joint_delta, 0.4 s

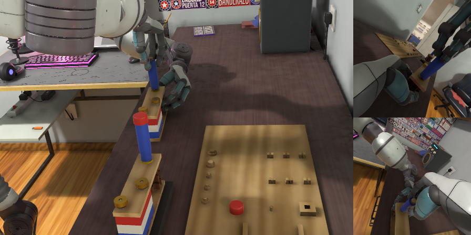R joints 91 21 -97 106 55 -52 40, 572 193 184, -2 0 -100, 56 83 -1, 18, tips 21 37 153, 34 77 155, 9 74 154. L joints 54 45 -67 65 142 -74 -34, 580 199 44, -69 -61 -38, -67 75 1, 37, tips 21 -28 153, 30 -85 154, 6 -87 154. Torso joints 549. Base. Camera 666 -1069 634, -2 89 -46, 100 -2 -10

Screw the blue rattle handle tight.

R456448533532325226901485t504515496i498490497m500496499 L501501500503499502502485t502484497i501509498m500506498 B500500500
